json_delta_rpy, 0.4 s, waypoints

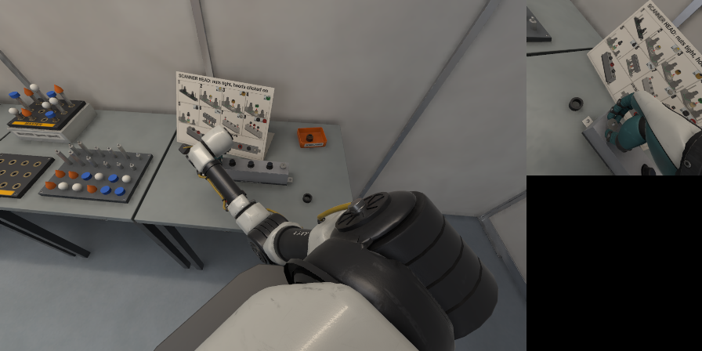R 569 -285 912, 0 1 -100, 89 -45 0, 17, tips 15 31 124, 24 62 125, 6 64 125, -10 42 57, -22 42 51. Base. Head -41 53. Camera 48 -52 1539, 45 -40 -80, -66 -75 0

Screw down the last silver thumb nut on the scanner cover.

{"arm": {"position": {"x": 0.5, "y": -0.9, "z": 0.5}, "rotation": {"roll": -0.5, "pitch": 0.1, "yaw": -48.2}, "grip": 0.03, "thumb": {"thumb_x": 2.1, "thumb_y": 16.6, "thumb_z": -5.1}, "index": {"index_x": -1.5, "index_y": -7.9, "index_z": -2.1}, "middle": {"middle_x": -0.5, "middle_y": -6.5, "middle_z": -2.5}, "ring": {"ring_x": -1.0, "ring_y": 0.9, "ring_z": -1.0}, "little": {"little_x": 0.4, "little_y": -0.3, "little_z": 0.3}}, "base": {"forward": -0.2, "left": 0.1, "turn_left": 0.0}}
